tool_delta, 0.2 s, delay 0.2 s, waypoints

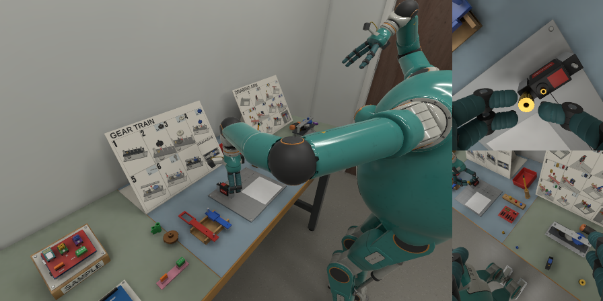R 524 183 996, -63 78 -4, 6 9 99, 126, tips 0 -75 146, 12 74 147, -12 74 147. L 14 539 648, 1 100 0, -18 1 98, 19, tips 0 19 129, 12 -18 130, -12 -17 130. Base. Camera 589, -1 51 86, 100 2 0

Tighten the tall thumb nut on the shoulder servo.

R500500500500500500500 L500500500500500490498t500497501i500503500m500502500 B500500500
